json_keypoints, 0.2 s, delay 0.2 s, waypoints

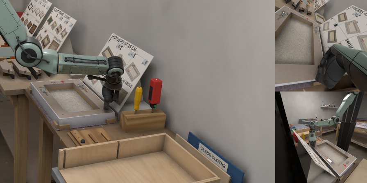R 611 -208 46, -5 -3 -100, 74 67 -5, 4, tips 22 37 128, 24 68 131, 8 52 82, -14 50 73. Camera -582 -1372 783, 72 60 -36, 67 -73 12
{"arm": {"points": [617.0, -204.7, 165.4, 602.3, -216.0, 46.3, 620.1, -200.0, 44.9], "thumb": [22.1, 37.0, 128.2], "index": [24.4, 67.8, 130.9], "middle": [8.1, 52.4, 82.3], "ring": [-13.7, 49.6, 73.0]}}

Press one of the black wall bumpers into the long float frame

{"arm": {"points": [617.3, -204.8, 165.0, 603.3, -215.5, 45.7, 619.9, -200.7, 44.5], "thumb": [22.1, 37.8, 127.5], "index": [24.4, 65.4, 129.7], "middle": [8.0, 52.5, 82.9], "ring": [-13.7, 49.6, 72.9]}}
